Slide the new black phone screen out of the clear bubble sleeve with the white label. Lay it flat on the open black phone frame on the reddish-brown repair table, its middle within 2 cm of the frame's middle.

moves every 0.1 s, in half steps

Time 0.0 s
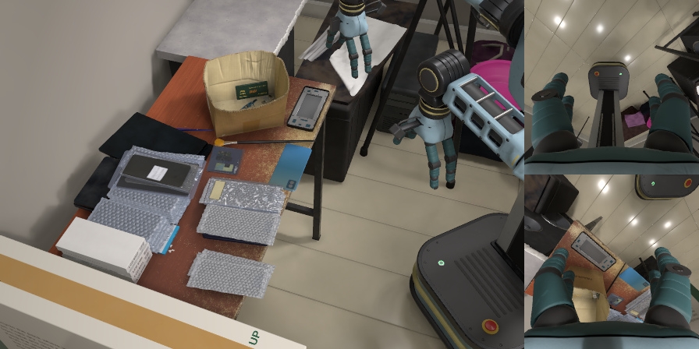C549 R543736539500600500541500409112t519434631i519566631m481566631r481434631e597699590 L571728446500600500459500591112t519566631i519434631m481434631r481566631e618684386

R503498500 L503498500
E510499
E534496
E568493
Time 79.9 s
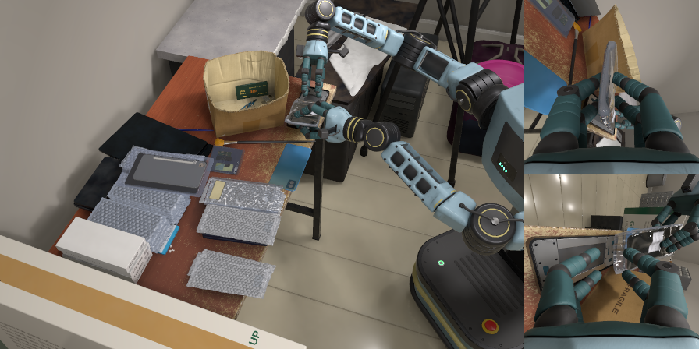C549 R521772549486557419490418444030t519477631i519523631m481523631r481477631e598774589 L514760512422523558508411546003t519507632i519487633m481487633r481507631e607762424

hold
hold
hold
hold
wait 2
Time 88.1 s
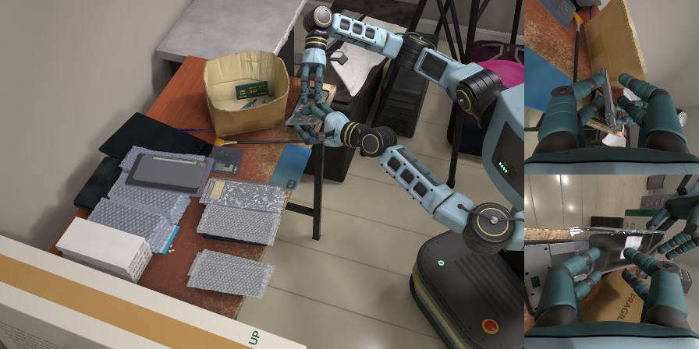C549 R520776546487557419491418443030t519477631i519523631m481523631r481477631e598775588 L514765514425525561511413549017t519517631i519484631m481484631r481516631e607763424

L500492486t500495500i500505500m500506500r500495500
L499496484
L500504488t500495500m500506500r500495500
L501506492t500495500i500505500m500506500r500495500
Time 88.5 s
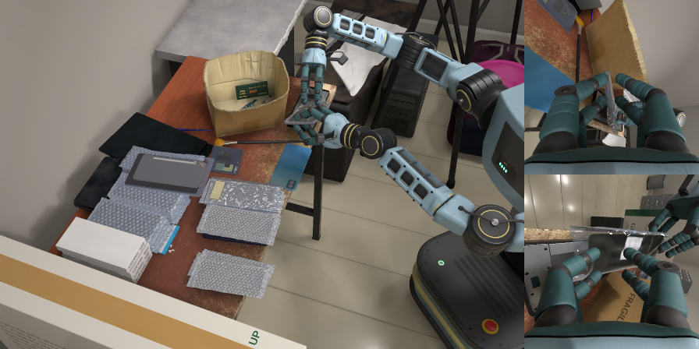C549 R520776546487557419491418443030t519477631i519523631m481523631r481477631e598775588 L514765512425525561511413549009t519512631i519488631m481488631r481513631e607763423

Lt500495500i500505500m500506500r500495500
L501504496504500497500t500495500m500506499r500495500
L501508494509502494500t500495500i500505500m500508499r500494499
L501512492513502492500t500495500i500505500m500509499r500492499
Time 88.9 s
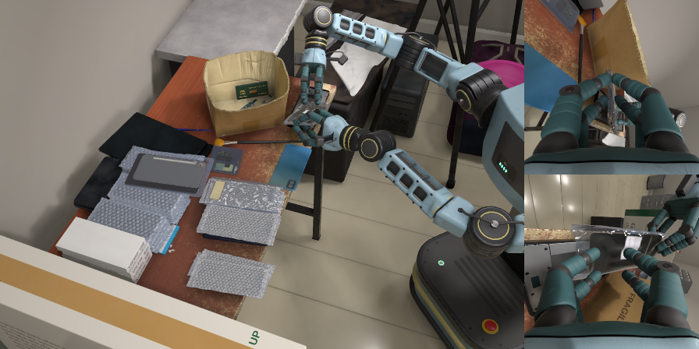C549 R520776546487557419491418443030t519477631i519523631m481523631r481477631e598775588 L513766511425525562510412547000t519506631i519492631m481490633r481511632e607764422

L501514492515502492500t500495500i500505500m500504499r500496499
L501514492513502492500t500494499i500507499
L501514492513502492500t500497498i500505498m500509496r500492497
L500514490513502492500t500493496i500512494m500517493r500485494
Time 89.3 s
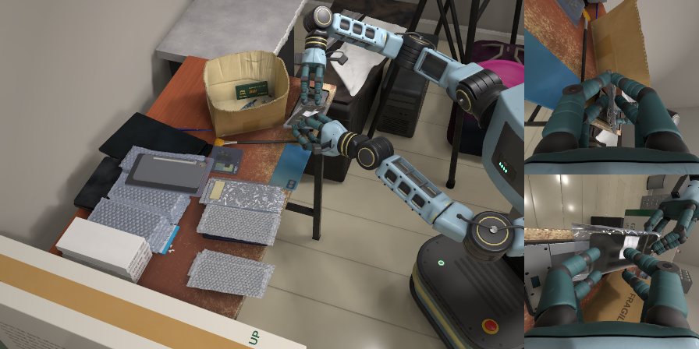C549 R520776546487557419491418443030t519477631i519523631m481523631r481477631e598775588 L513769510427524565506409540000t519505632i519492633m481490633r481511633e607766421

L501512492515502492500t500488494i500518490m500523489r500479490
L501508494t500485492i500522487m500528485r500474486
L502502498506500497500i500522488r500474487
L504500499
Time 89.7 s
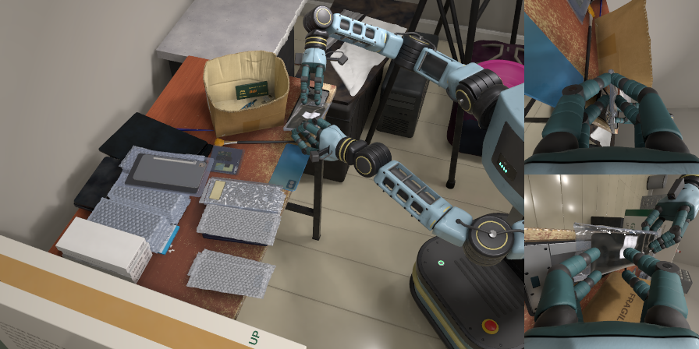C549 R520776546487557419491418443030t519477631i519523631m481523631r481477631e598775588 L512771509429522567503406534000t519504631i519494632m481491633r481510633e608768420

L504498499
Lr500475487
hold
hold
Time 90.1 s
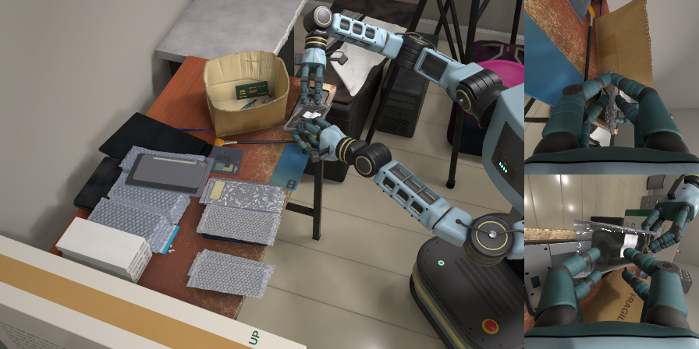C549 R520776546487557419491418443030t519477631i519523631m481523631r481477631e598775588 L512771509429522566502406534000t519504631i519494632m481491634r481510633e608768420

hold
hold
hold
hold
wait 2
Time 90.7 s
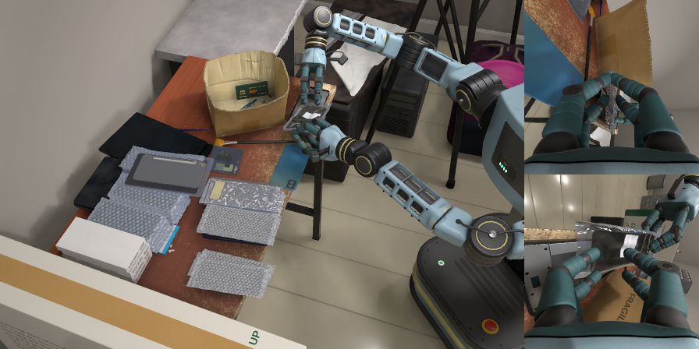C549 R520776546487557419491418443030t519477631i519523631m481523631r481477631e598775588 L512771509429522566502406534000t519504631i519494632m481491634r481510633e608768420

hold
hold
hold
hold
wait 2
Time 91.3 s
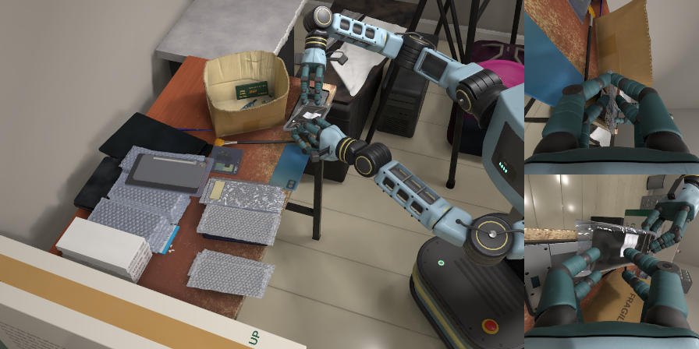C549 R520776546487557419491418443030t519477631i519523631m481523631r481477631e598775588 L512771509429522566502406534000t519504631i519494632m481491634r481510633e608768420

hold
hold
hold
hold
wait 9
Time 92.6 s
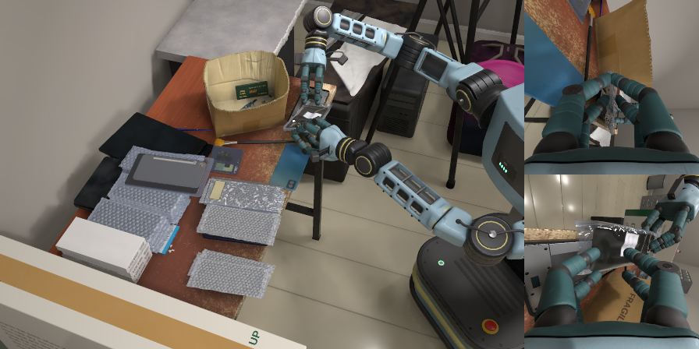C549 R520776546487557419491418443030t519477631i519523631m481523631r481477631e598775588 L512771509429522566502406534000t519504631i519494632m481491634r481510633e608768420

hold
hold
Lm500527485
hold
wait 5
